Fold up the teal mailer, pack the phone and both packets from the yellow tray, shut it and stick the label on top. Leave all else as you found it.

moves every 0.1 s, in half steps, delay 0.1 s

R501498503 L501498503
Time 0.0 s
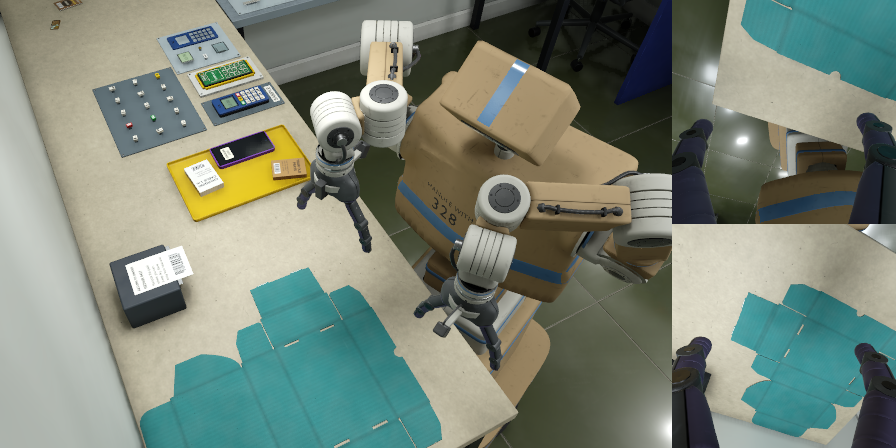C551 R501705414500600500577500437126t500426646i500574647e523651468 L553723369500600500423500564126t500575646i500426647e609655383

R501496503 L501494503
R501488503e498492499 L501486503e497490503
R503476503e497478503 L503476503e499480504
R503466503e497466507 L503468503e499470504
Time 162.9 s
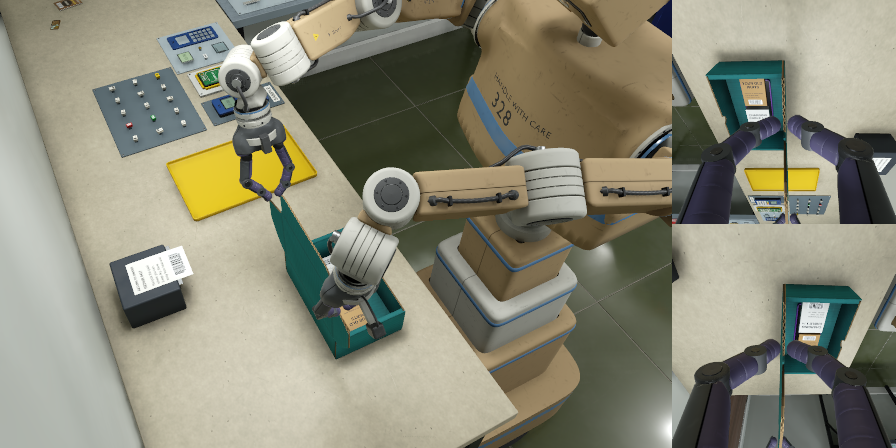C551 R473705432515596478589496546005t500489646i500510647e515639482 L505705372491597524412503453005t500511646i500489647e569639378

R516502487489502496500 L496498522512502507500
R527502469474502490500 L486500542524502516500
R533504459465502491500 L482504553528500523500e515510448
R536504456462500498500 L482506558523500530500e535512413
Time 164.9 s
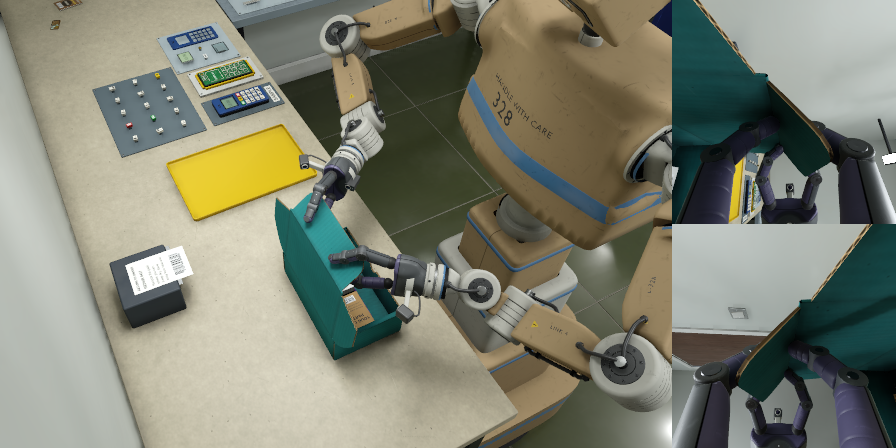C551 R491708418459496409496600498008t500487647i500511647e508695535 L503708395402496521504400503008t500513646i500489647e605693340

R503496499511502476500t500504498e485468499 L499496502513498477500e492466488
R501490496526504448500 L499490504526494448500
R500486496533506440500t500504498 L497486501530494437500t500497499
R494486498535508443500 L495486496527494440500
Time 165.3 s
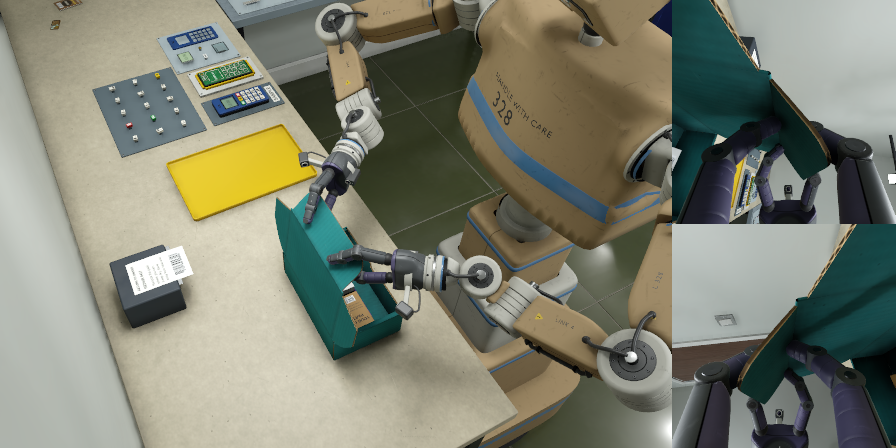C551 R491707418460522411525596512004t500489646i500510647e503683535 L502707395404522519476404487005t500511646i500490647e603679336

R487484501537508443500i500500499 L494484487525492439500
R479486509540510440500 L496486477526490431500
R473490526547512439500i500500499e489390449 L505490464522488425500i500501499e454386530
R463490546552516441500t500501500 L517490444517484421500t500500499
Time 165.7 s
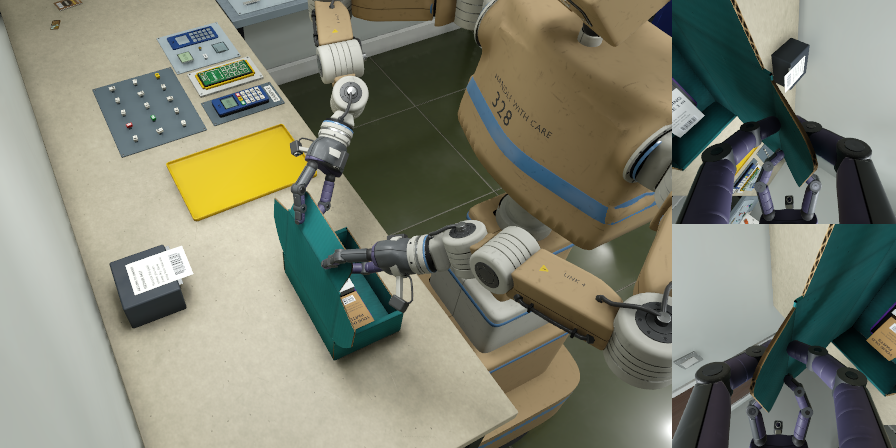C551 R486706419472559425562571532003t500490645i500510646e499659527 L501706391422559521437429468003t500510646i500490647e596656338

R458492561557518447500e509406442 L524492430510482423500t500501500
R460494566560518454500t500500501i500501501e517414421 L530492428502482426500t500502501
R467496560557514462500t500499501e525428407 L530496439498486431500i500499500
R476504540545508466500t500498501e530450398 L521504457502492443500e434454584
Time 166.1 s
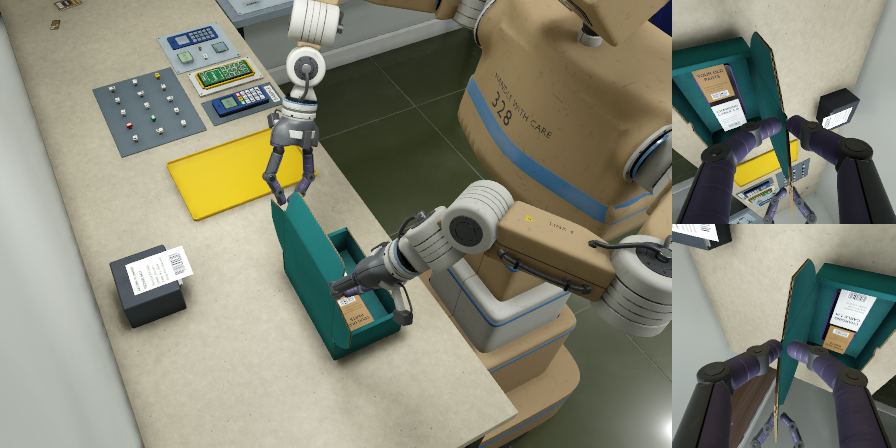C551 R478705433490590457585530544004t500490646i500511647e502642514 L507705376460590517415470457005t500511646i500490646e588640348

R480512524534502468500t500498500e536470388 L509514471509496454500e432472594
R483514517527500469500e549488371 L503514475509498460500e424492610
R490502509515502484500e538502405 L501504487504500478500
Re520506452 L501494498
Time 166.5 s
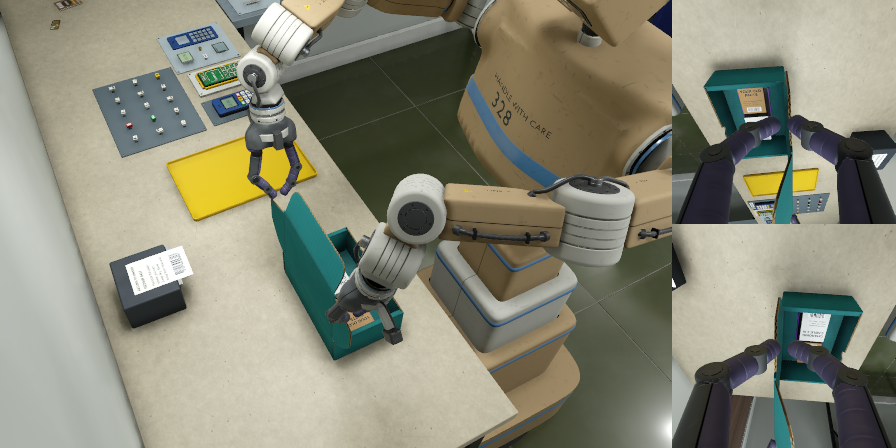C551 R474708437508596475589504546006t500489646i500511647e508638497 L508708371484596521411496454006t500512646i500489646e577636362

hold
R507500505500500500500
hold
hold
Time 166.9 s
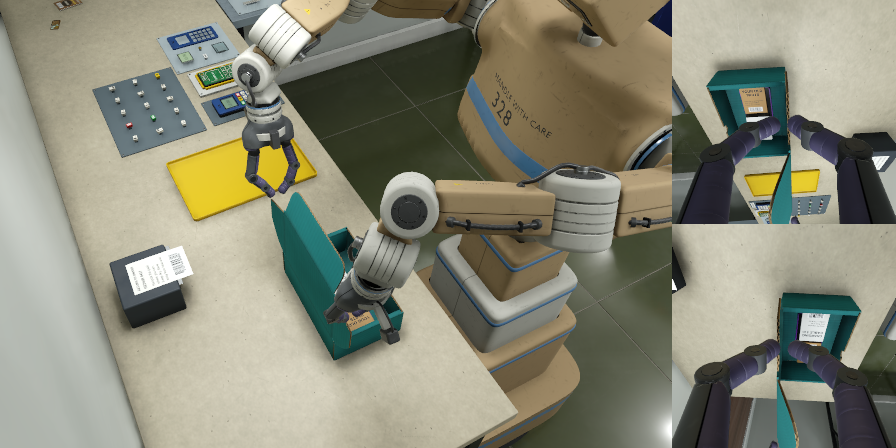C551 R474707437509596475589504545006t500488646i500511647e510638492 L508707370485597521411496455006t500512646i500489646e575636367

hold
hold
R507498503
R510500502
hold
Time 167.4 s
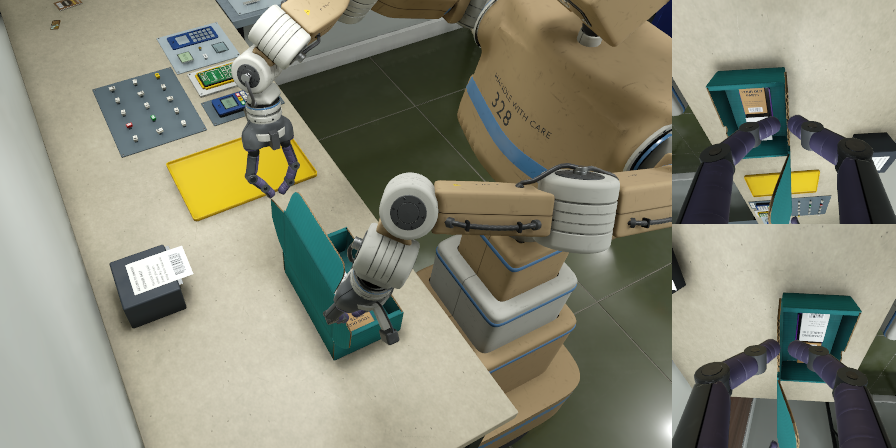C551 R474707437508596475589504545006t500488646i500511647e509638493 L508707370485597521411496455006t500512646i500489646e575636367

hold
hold
R503518503500498500500 L504518500
R499538504 L504538495
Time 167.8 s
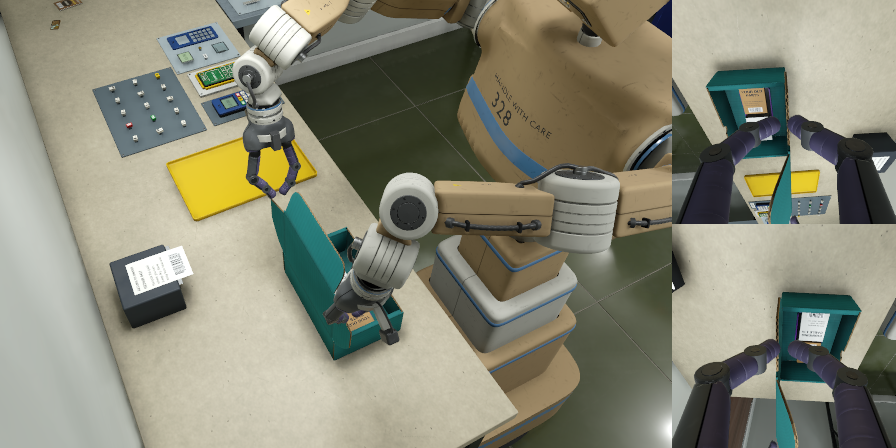C551 R475708437509596475589504545006t500488646i500511647e509638493 L508708370485597521411496455006t500512646i500489646e575636367

R495548502500496500500 L503548493499502502500
R497542503499496502500 L502544494
R501524503 L503526497
hold
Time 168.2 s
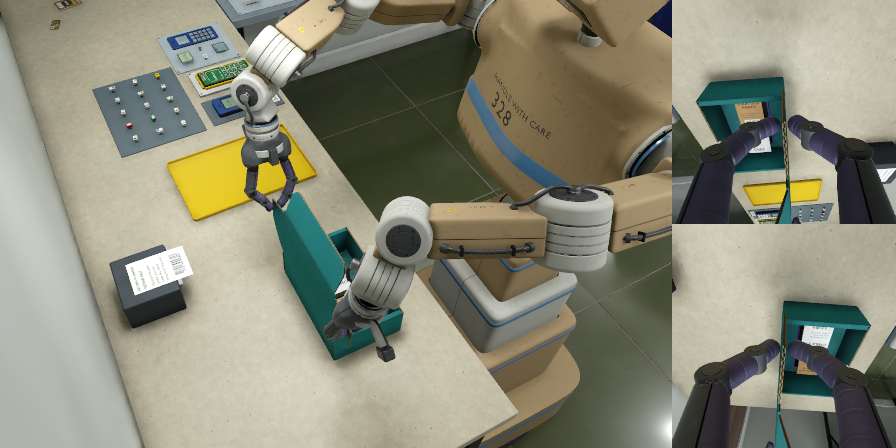C551 R473718437509597475588504548007t500488646i500511647e507644493 L508718369485597521411496455006t500512646i500489646e574642364

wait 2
R506498502
hold
R506498502
hold
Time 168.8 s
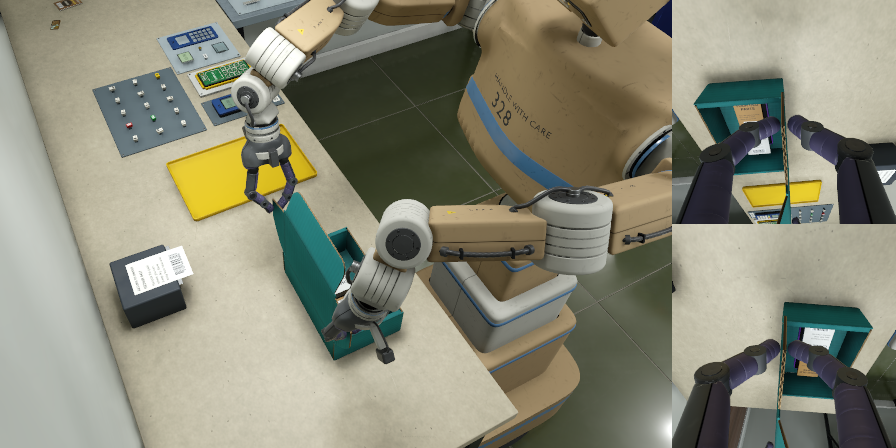C551 R473718436509597475588504548007t500488646i500511647e507644493 L508718369485597521411496455006t500512646i500489646e574642364

hold
Rt500505500i500495500 Lt500495500i500504501
hold
Rt500505500i500494500 Lt500494500i500505500
Rt500503499i500495498 Lt500497499i500505498
Rt500508496i500486493 Lt500491495i500514493
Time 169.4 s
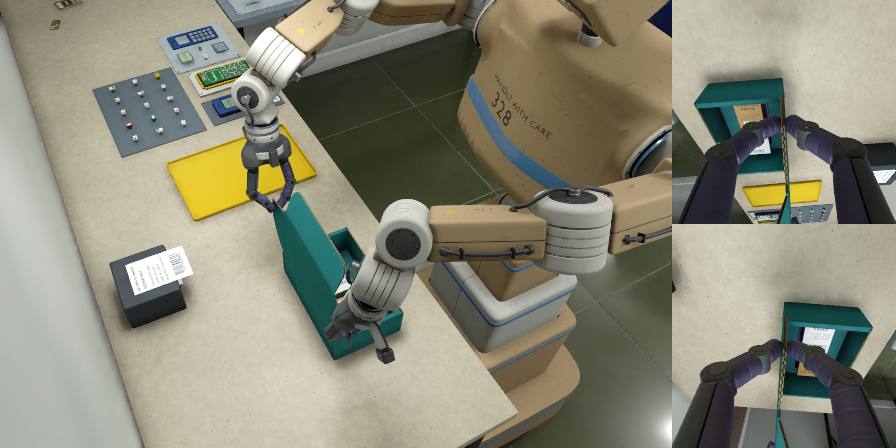C551 R473718436509597475588504548000t500492646i500507647e508644492 L508718369485597521411496455000t500507646i500492647e574642364

Rt500514492i500478487 Lt500486492i500522488
Rt500515491i500477486 Lt500484491i500524486
Rt500516492i500477487 Li500524487
R505496504500506500500 L507496503500496500500
R507496505501532496500 L507496505501470496500
R511498506503560493500e490502522 L509498505505442493500
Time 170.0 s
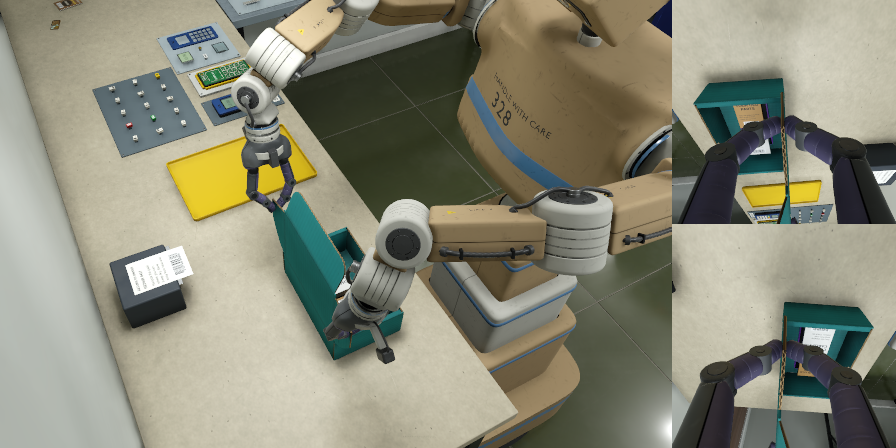C551 R473718436508597475590504544000t500493646i500507646e507644494 L508718369484597521412496452000t500506646i500493646e575643363

R517498506504570495500e488496532 L515498510502430494500
R523496507505572498500e491494531 L520496514500428496500e517500472
R532496506504570500500e495492519 L523496519498428495500e514488486
R537498503506570500500e503488503 L524498528496430494500e503486503
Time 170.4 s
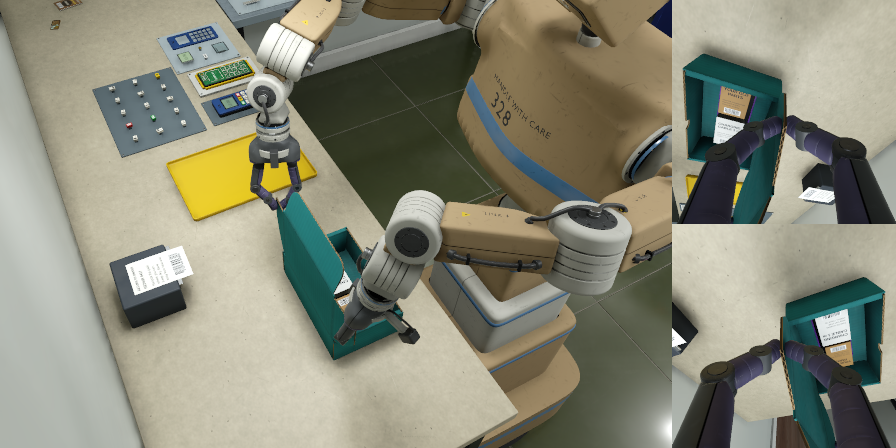C551 R475718437500597476600500501000t500493646i500507646e505643500 L510718370480597514441499419000t500506646i500493646e578643357

R541498499507572498500e510484485 L523498536496428494500e493484519
R544498491506574496500e520480465 L519498541498426493500e483480534
R548500482509586493500e532476439 L514498548502412490500e470478561
R550502476511598489500e544482418 L507502554506402485500e460482583
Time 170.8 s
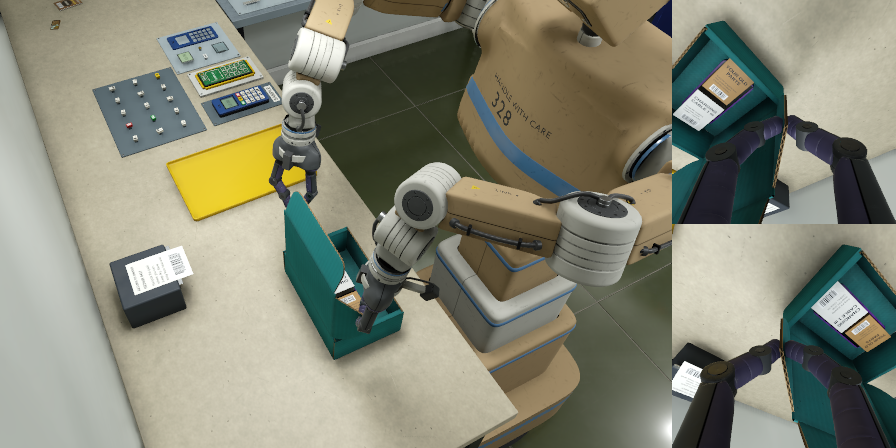C551 R482718437489598483587501450000t500492646i500506646e506639499 L514718376480598500490498400000t500507646i500493646e578639359

R544502470508598486500e546492419 L500502551508402486500e461490586
R535504475502582490500e535498443 L498504544507418492500e474500563
R532510489492550503500e505498493 L509510533502452507500e499500508
R532516506485518518500 L524516522493484523500
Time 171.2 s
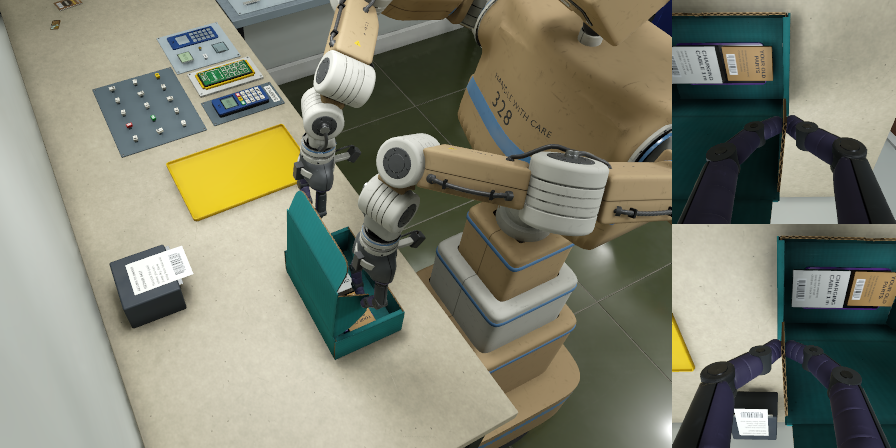C551 R491719432490599495537499407000t500493646i500506646e514636485 L514719386491599495554501416000t500507646i500493646e572636374

R533522515479500528500 L532522517489500534500
R534526517477494532500 L532526517486506537500
R534532517478488535500 L532532517484510537500
R530534518483486534500 L529534513483512534500
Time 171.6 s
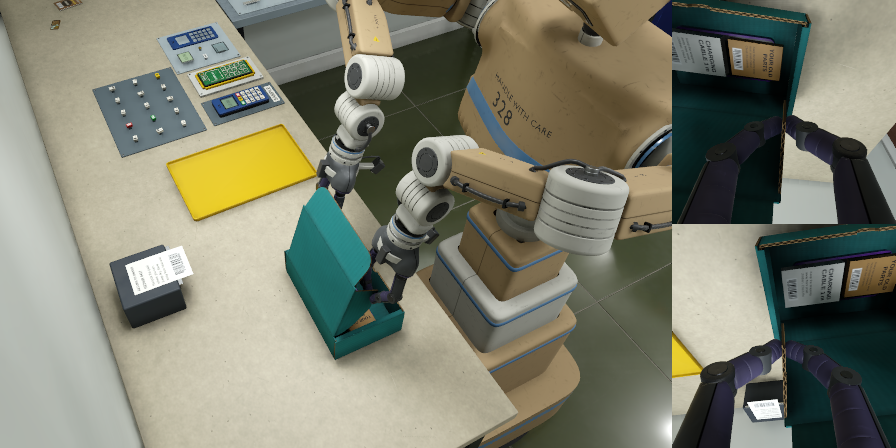C551 R497723433471594483532492406000t500493646i500506646e509636494 L519723390469594487557507418000t500507646i500493646e576636365

R526538516481486533500 L527536513485512535500
R524538516480488531500 L525538512487512536500
R520540514482492532500 L522538509485510533500
R517538511484492530500e523542440 L519536507485508528500e465540553
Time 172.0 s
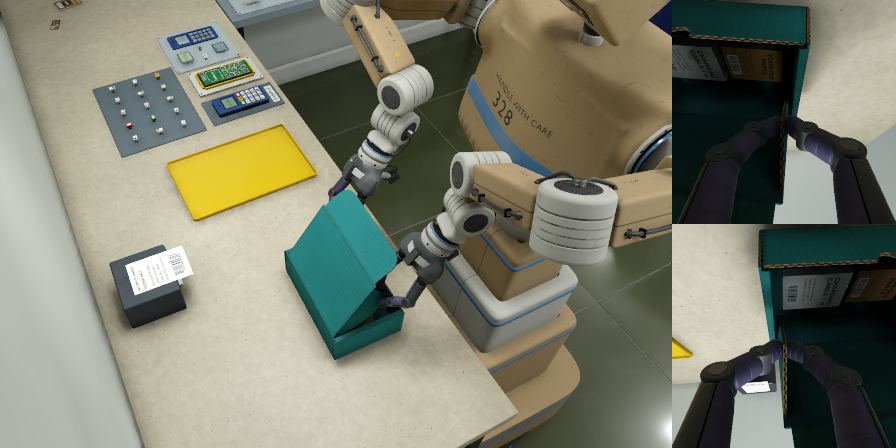C551 R502732437450579465544488411000t500493646i500506646e509643489 L525732393442579480547512412000t500507646i500493646e572643368

R514534509485492528500e538538427 L515534506485506528500e462536573
R510528508486494525500i500478489e547534426 L511526504488506525500e464536583
R507516503492496516500e534526449 L507514505492504516500e480524559
Re514512480
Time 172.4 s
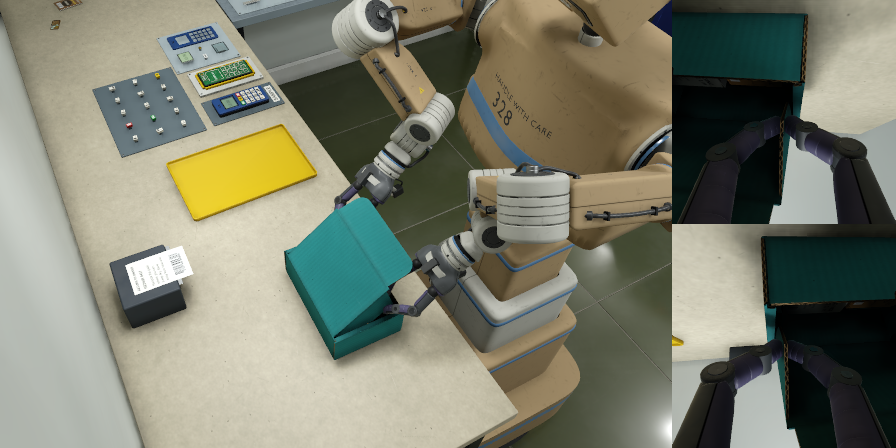C551 R504738438439564454551488415000t500493646i500507646e517650475 L527738394427564477540512409000t500507646i500493646e565650382

L502498501
hold
hold
Lt500488494i500517491
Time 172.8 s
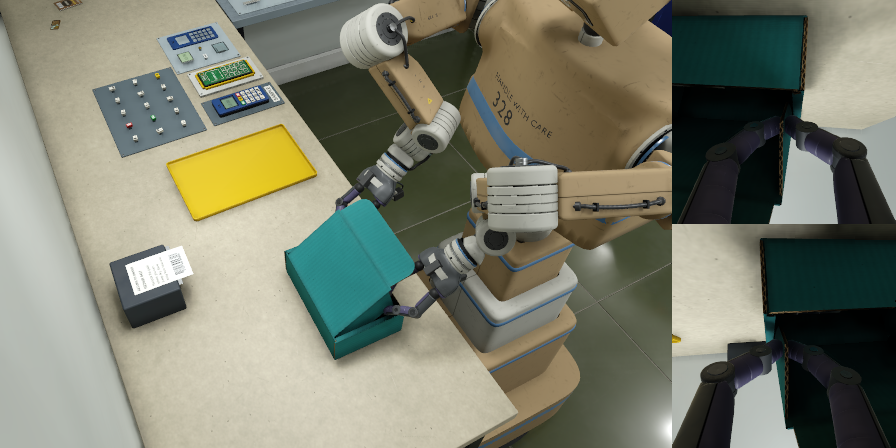C551 R504738438438564454551488415000t500493646i500506646e518650475 L527739393427564476540512409000t500507646i500493646e565651383

Lt500496498i500506497
R502498501500500500500 Lt500501500i500499500
Lt500503500i500497500
Lt500505500i500495500
Lt500517500i500484500
Lt500528499i500474500
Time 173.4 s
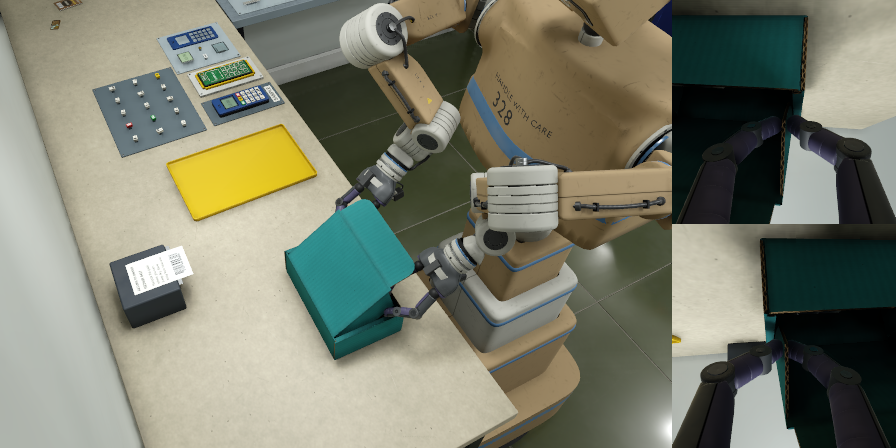C551 R504738438438564454551487415000t500493646i500506646e518650475 L527739393427564476540512409005t500511646i500490646e565650383

Lt500536498i500466500
Lt500530499i500468500
Lt500517500
hold
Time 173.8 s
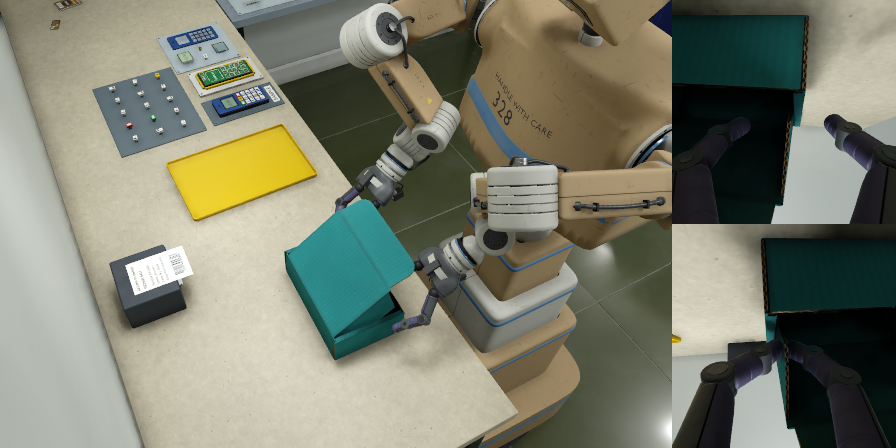C551 R504738438438563454551488415000t500493646i500507646e518650475 L527739393427564476540512409084t500552645i500452647e565650383

hold
Li500498500
hold
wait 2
L507496503
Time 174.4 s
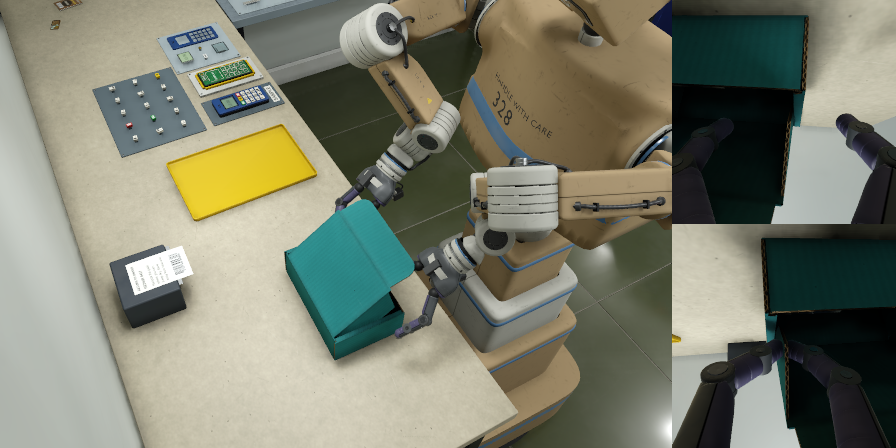C551 R504738438438563454551488415000t500493646i500507646e518650475 L527739393427564476540512409094t500556646i500445647e565650383

L528488506501508496500
L547482507502518490500e512466475
L541484488502522484500e538460405
L527488469501524479500e578470335
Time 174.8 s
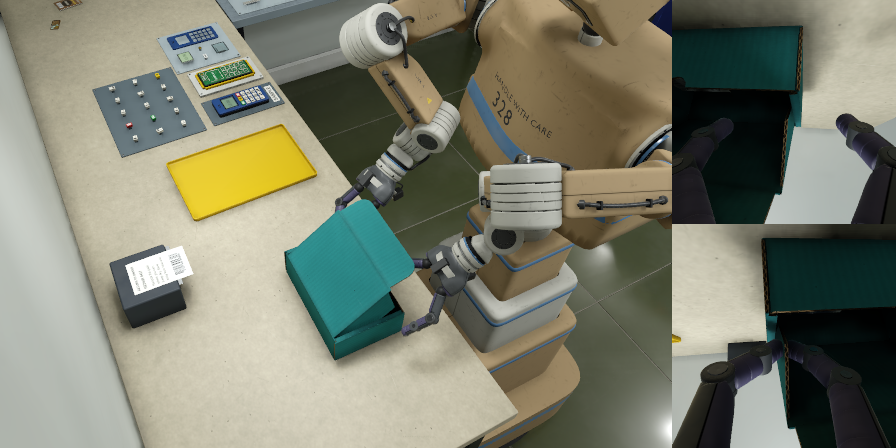C551 R504738438438563454551488415000t500493646i500507646e518650475 L533737394428567482533510406094t500556646i500445647e568645376

L514486463503526480500e611486315
L512484464505528481500e618496346
L506476466507536481500
L494456466508554486500
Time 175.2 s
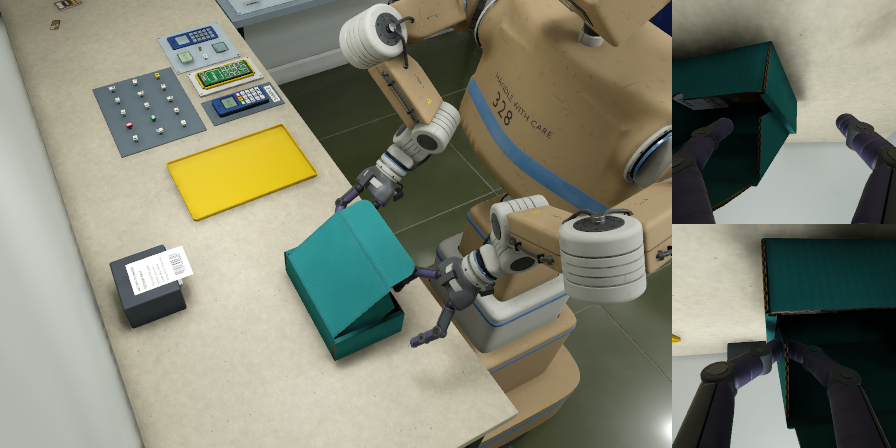C551 R504738437438563454551488415000t500493646i500507647e518650475 L536735386437578496517508402094t500556646i500445647e591643344

L482436463507570494500
L473426464504580500500
L463422467500592504500
L456436481492594514500
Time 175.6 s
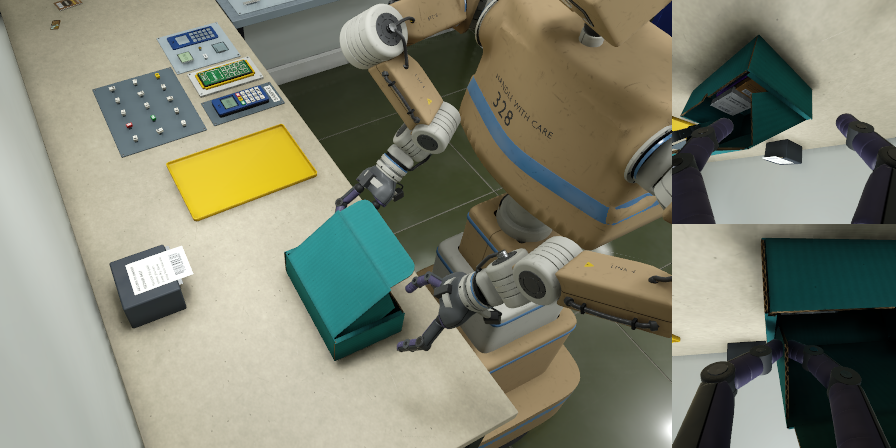C551 R504738437438563454551488415000t500493646i500507647e518651475 L533724380446580525473511404094t500556646i500445647e610642333

L447452499484594526500
L443470515478592535500
L442482523476586540500
L442490529476584546500
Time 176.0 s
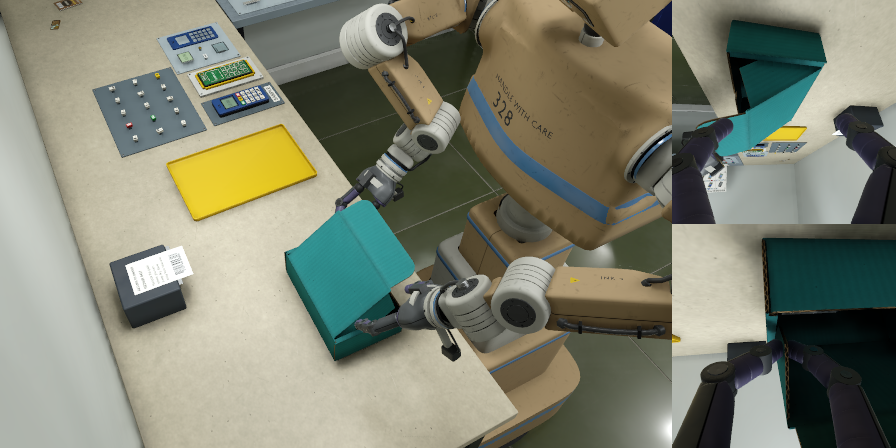C551 R504738438438563454551488415000t500493646i500507647e518650475 L522714379460577549418494443094t500556646i500445647e605640336

L443496532475584548500
L447502533475580550500e434518544
L451508539473580554500e438522545
L458516542472578556500e446528541
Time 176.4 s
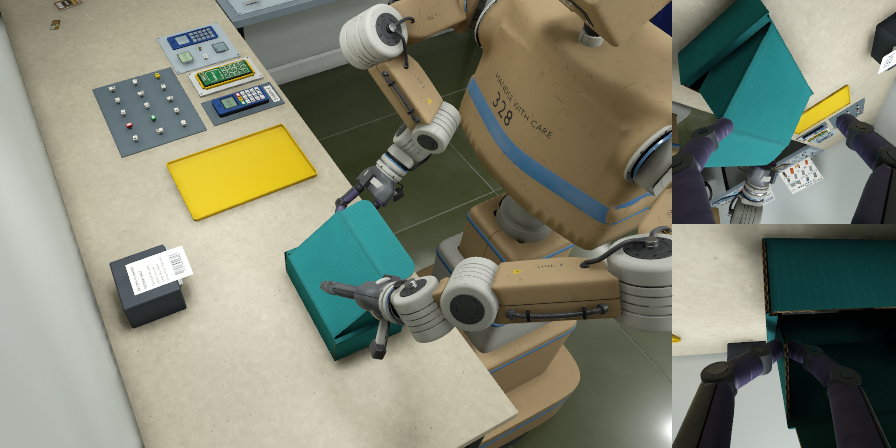C551 R504738438438563454551488415000t500493646i500507647e518650475 L509713386468574559412453511094t500556646i500445647e587642347

L464522544472576558500e449530543
L468526546474574558500e457530539
L471530549474574558500e459534540
L473532550473574560500e462538539
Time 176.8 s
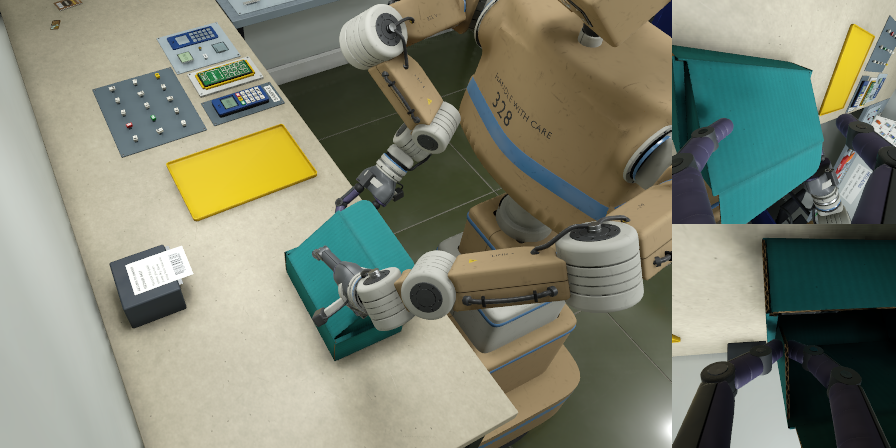C551 R504738438438563454551488415000t500493646i500507647e518650475 L501719395472573562459433561094t500556646i500445647e578648356

L473534550475574561500
L479538543478564552500
L488548538483550540500
L494554528488530525500
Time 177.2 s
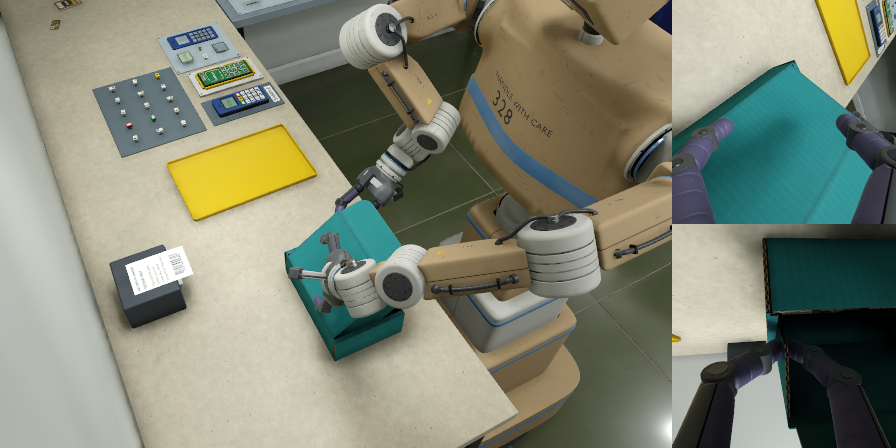C551 R504738438438563454551488415000t500493646i500507647e518650475 L495728405475574563521441578094t500556646i500445647e571655365

L501556520
L505538510
hold
L507504503500500500500
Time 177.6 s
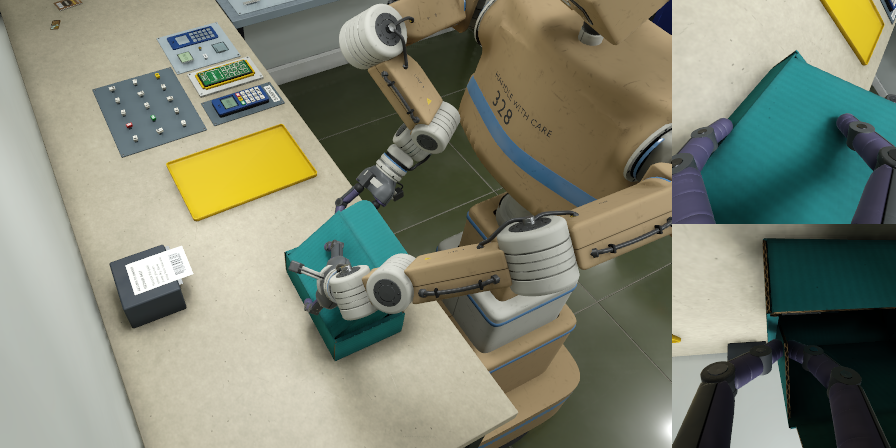C551 R504739438438564454551488415000t500493646i500507647e518651475 L495737408474573563533445577096t500558645i500445647e570661367

Lt500497501
hold
Ri500479489 Lt500496501
Rt500508496i500489495
Rt500499500i500500501
Rt500498500i500502500 Lt500495501i500501500
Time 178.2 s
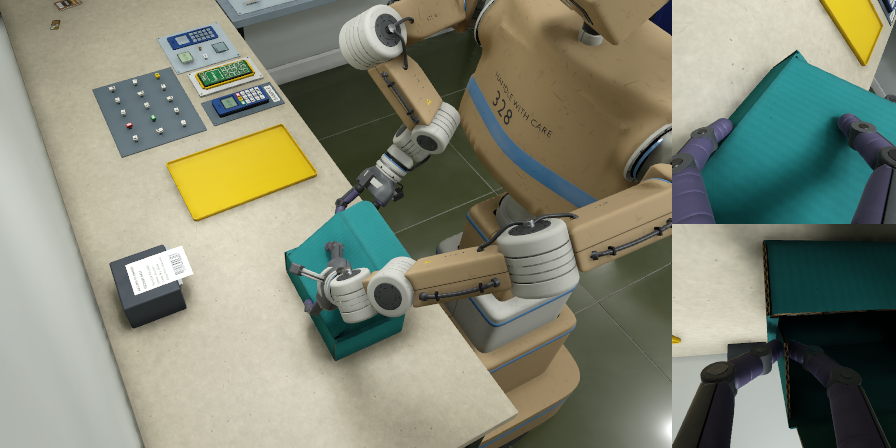C551 R504739438438564454551488415000t500492646i500507647e518651475 L495737408474573563533445577096t500557646i500444647e570661367

Rt500496500i500504500
Rt500494499i500508499 Li500502500
Rt500494500i500507500 Li500505500
Rt500496500i500504500 Lt500493501i500510501
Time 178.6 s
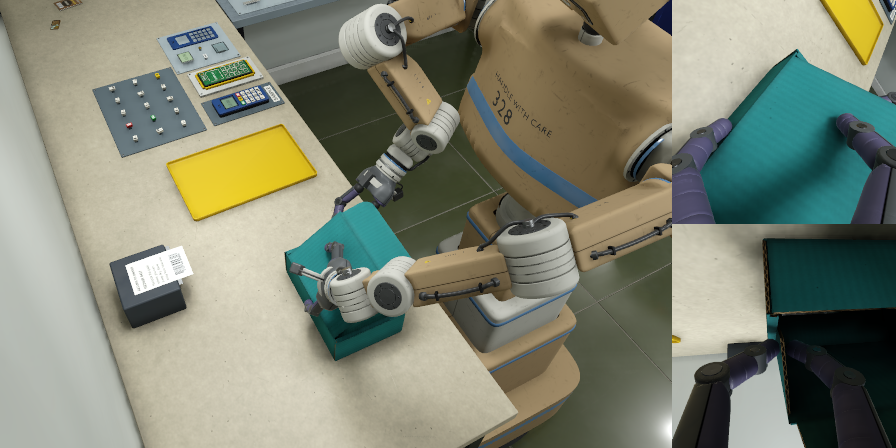C551 R504738438438564454551488415010t500486646i500512647e518650475 L495737408474573563533445577095t500556646i500444646e570661367

Rt500499500 Lt500494500i500508501
hold
Rt500501500 Lt500498500i500504500
R515492512503496499500 Lt500499500i500502500
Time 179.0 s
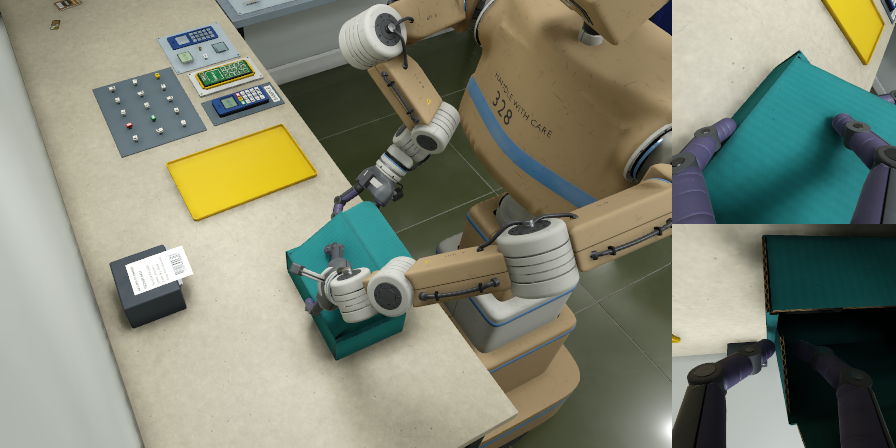C551 R504738438438564454551488415014t500484646i500515647e518650475 L495738408474573563533445577088t500552646i500448647e570661367

R533484525506490496500e510472497 Li500501500
R526484538511484489500 Lt500500499
R504490546517480483500 Li500499500
R486490548517476479500 Lt500501500
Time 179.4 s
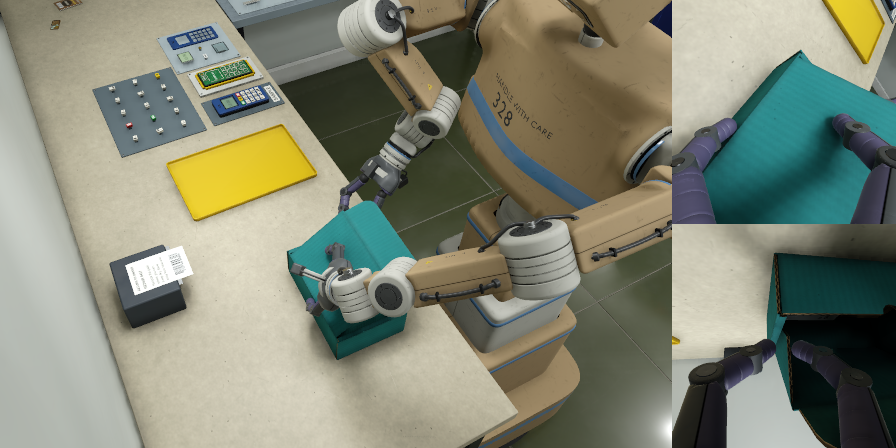C551 R508737444448571453559491420014t500485646i500515647e512644485 L495738408474573563533445577088t500553646i500448647e570661367

R489478545508480467500 Li500498500
R502456539491488450500 Lt500503501i500497500
R515438534477496436500 L504496501
R522430527471504431500 Lt500502500
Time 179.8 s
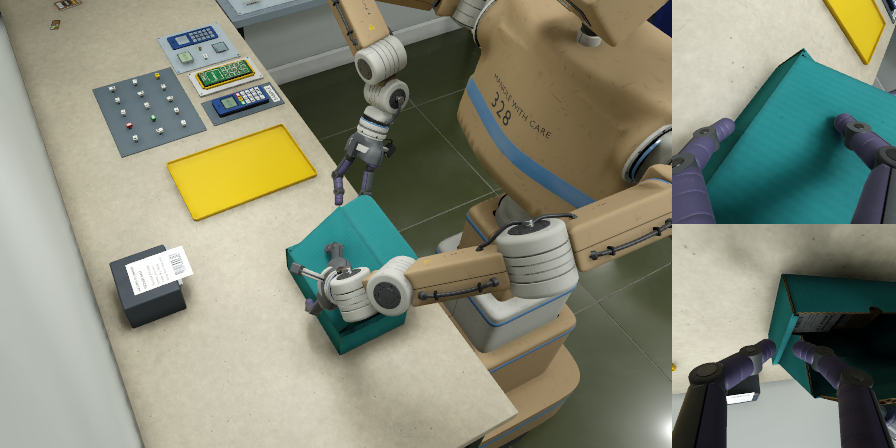C551 R507731452473582449561474425014t500485646i500515647e501642519 L495738409474574563533445577092t500555646i500446647e570661367

R527428525468508428500
R528430523468510428500
R524438522472508438500
R512464513483504466500e523514547
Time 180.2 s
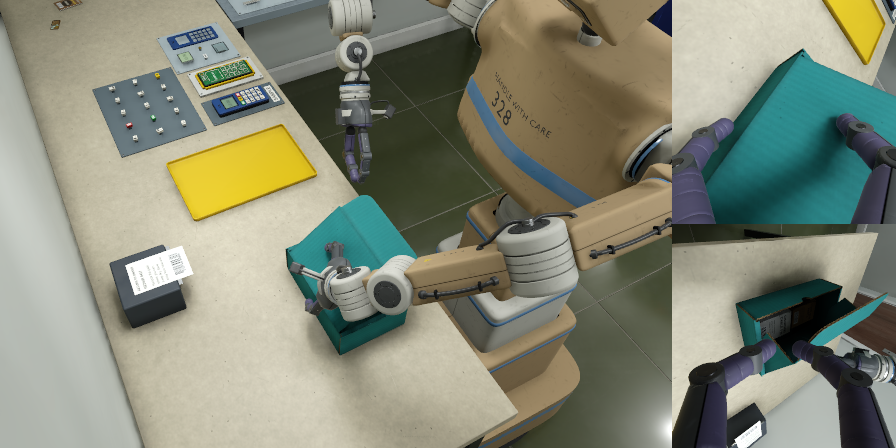C551 R514716458512571430528430434014t500485646i500515647e509649560 L495738409474574563533445577094t500556646i500446647e570662367

Re507502511
hold
hold
hold
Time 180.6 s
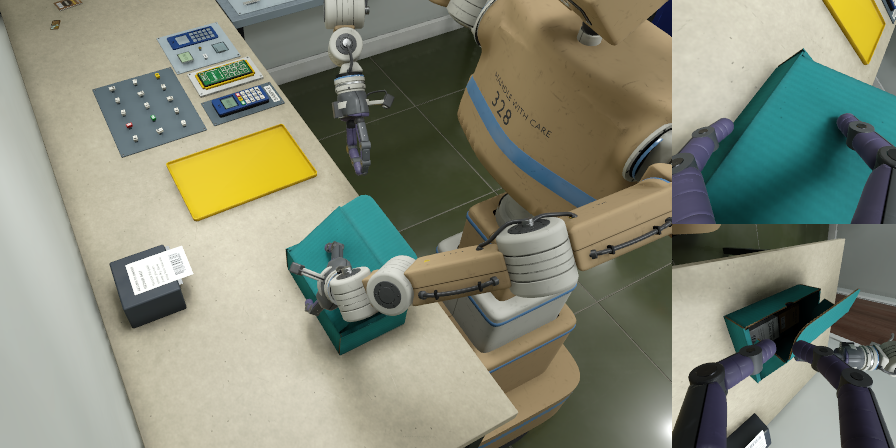C551 R514714458515568428524427436014t500485646i500515647e510649561 L495738409475574563533445577094t500556646i500445647e570662367

Lt500499500
R503498499
R501498496 Lt500499500
hold
R503496499
hold
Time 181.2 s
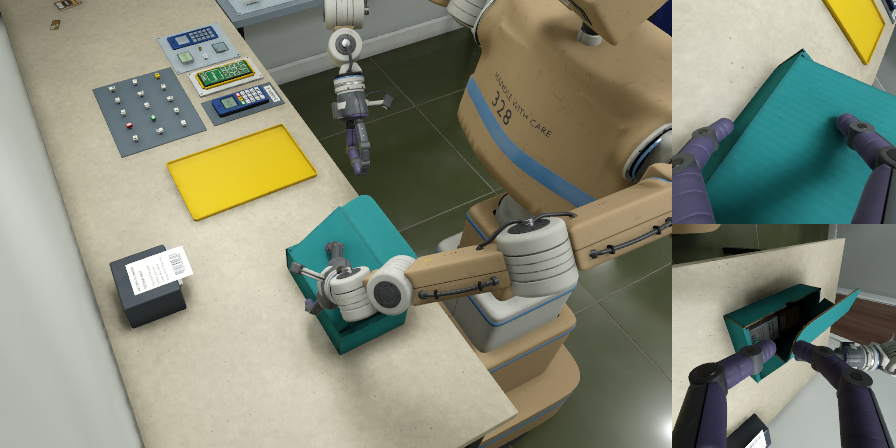C551 R514714458515568428524427436014t500485646i500515647e510649561 L495738409475573563533445577094t500556646i500445647e570662367

R503496499501500498500t500503500i500496500 Lt500498500
R511490493502508484500t500505500i500494500
R519484484502518467500
R521488463501526453500t500505500i500494500
R516498442499530446500t500505500i500494500
